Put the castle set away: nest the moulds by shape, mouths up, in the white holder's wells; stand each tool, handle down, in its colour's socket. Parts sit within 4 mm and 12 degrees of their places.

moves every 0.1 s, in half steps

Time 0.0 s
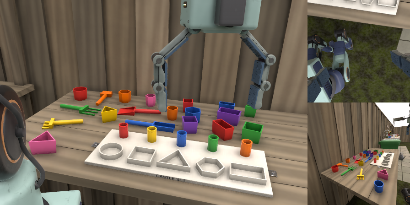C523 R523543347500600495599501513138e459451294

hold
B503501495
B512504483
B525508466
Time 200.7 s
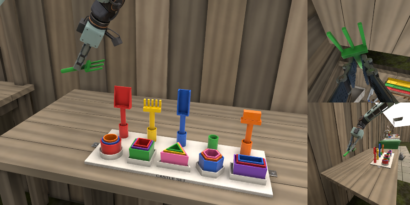C523 R435562486452580535495537407014e441480380

R536442473520482474500
R540448472520482474500
R543452469517480472500
R543456469517480472500
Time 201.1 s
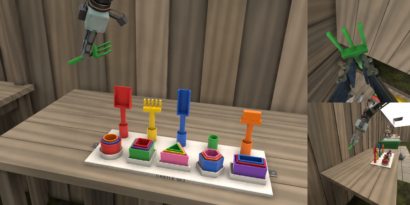C523 R444550480463583542516550415014e439469369

R547462468517482472500
R551466465515482473500
R552470463515482471500
R554474462514482469500
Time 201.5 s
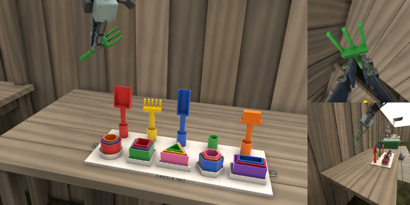C523 R456541472476584549542554427014e438462359

R554476462512482470500
R556480462512482470500
R556486462512482470500
R556488462510482470500
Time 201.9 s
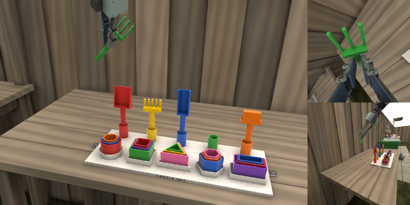C523 R466537464487583554561550438014e436457349

R558490461510482468500
R556492462510482468500
R555494460508482469500
R557494459507482467500
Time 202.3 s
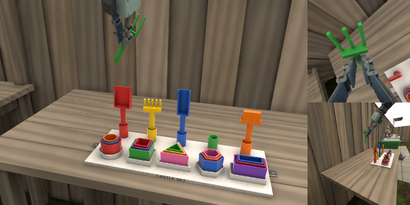C523 R480535455499580560581536453014e435454341

R560496461507484467500
R558496461507484467500
R560496461506484467500
R564498455505484465500
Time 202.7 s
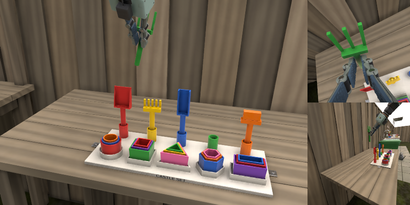C523 R493534446511575565593516466014e434452335

R577502448504486470500
R588504443504490476500
R592508444503494487500
R592516444
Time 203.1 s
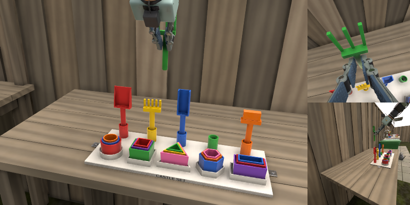C523 R511534434518571568596501473014e438452331

R592526444499500498500
R588534445
R581546449
R576560452
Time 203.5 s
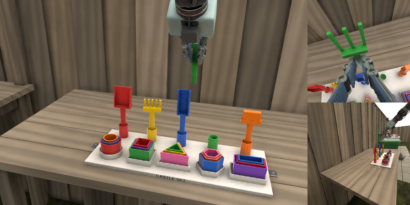C523 R530542422518571568597500474014e449456332

R566576461
R554586469
R537594477
R523592485
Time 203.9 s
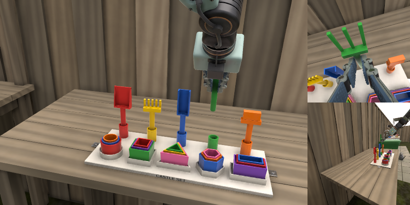C523 R542560415518571568597500474014e464463332

R511574493
R503552497
R501524498
hold
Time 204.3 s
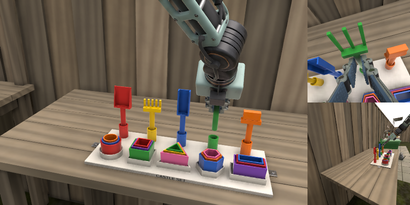C523 R544572414519571568596500473014e471468331

hold
R498500501
hold
R500502500
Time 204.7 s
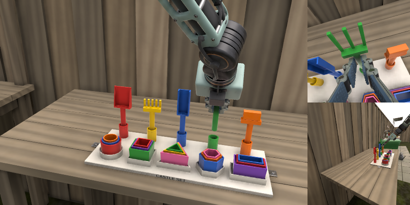C523 R544572414519571568596500473014e471468332

R499516498
R499532498501498502500
R499542498
R501544498
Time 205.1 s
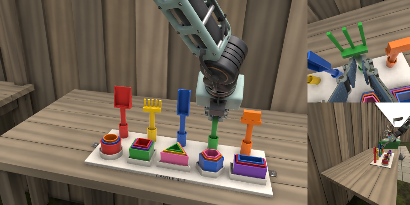C523 R544579413518571568597501474014e474471331

R500542500
R500540500
R499530498
R500520500
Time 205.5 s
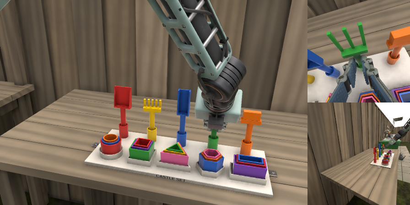C523 R544587413518571568597501474014e479475330

R500510500
R500504500500500500517
hold
hold
